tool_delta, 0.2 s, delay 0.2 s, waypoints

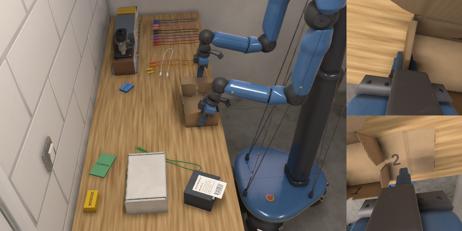R 87 1110 1556, -14 99 -1, -4 1 100, 0. L 73 1166 1251, -39 92 -5, -4 4 100, 14. Base. Camera 2056, -3 67 74, 100 5 0

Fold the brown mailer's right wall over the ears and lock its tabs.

R512592538499494500501 L499500502501500501497 B500500500
